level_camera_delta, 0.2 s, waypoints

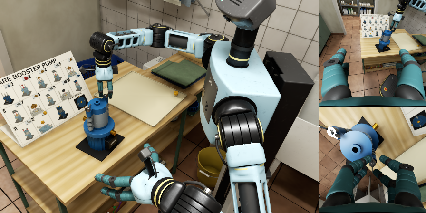R -176 636 873, 0 100 1, -23 -1 97, 16, tips 18 -9 131, 19 23 131, -19 8 131, -19 -23 131. L -36 487 378, -56 43 71, 76 -8 65, 112, tips 19 66 131, 19 -66 131, -19 -66 131, -19 66 131. Base. Camera 1670, 5 62 78, 100 -8 0

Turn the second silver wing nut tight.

R500500499500573501496t500504500i500500499m500498500r500500499 L500500500 B500500500
